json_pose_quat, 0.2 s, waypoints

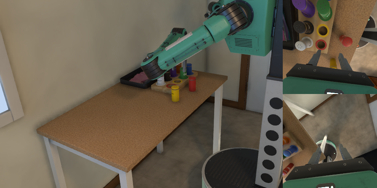R 428 -390 203, 1 0 -100, -34 -94 0, 61. L 426 103 144, 2 0 -100, -100 -1 -2, 61. Base. Camera -401 1534 779, 56 -71 -43, -81 -59 -8
{"right": {"position": [0.428, -0.390, 0.203], "rotation": [0.000, 0.985, -0.171, 0.003], "gripper": 0.061}, "left": {"position": [0.426, 0.103, 0.144], "rotation": [0.007, -0.711, 0.703, -0.006], "gripper": 0.061}, "base": [0.000, 0.000, 0.000]}

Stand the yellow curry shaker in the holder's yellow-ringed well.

{"left": {"position": [0.412, 0.141, 0.138], "rotation": [0.007, -0.711, 0.703, -0.004]}}
